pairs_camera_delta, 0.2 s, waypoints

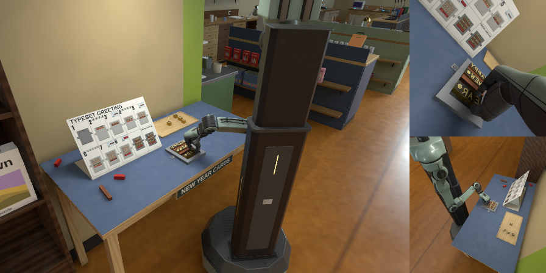R -60 71 1426, 8 75 66, -72 -41 56, 9, tips 18 36 148, 21 75 150, 8 54 76, -14 52 67. Base. Camera 835, 4 -86 -51

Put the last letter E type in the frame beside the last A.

position x=+0 y=+2 z=+1 rotation rx=+0.1 ry=-0.1 rz=+0.1 grip=-9 thumb thumb_x=+3 thumb_y=+7 thumb_z=-1 index index_x=+1 index_y=-6 index_z=-1 middle middle_x=+0 middle_y=+0 middle_z=+1 ring ring_x=+0 ring_y=+0 ring_z=+0 | base forward=+0 left=+0 turn_left=+0.0
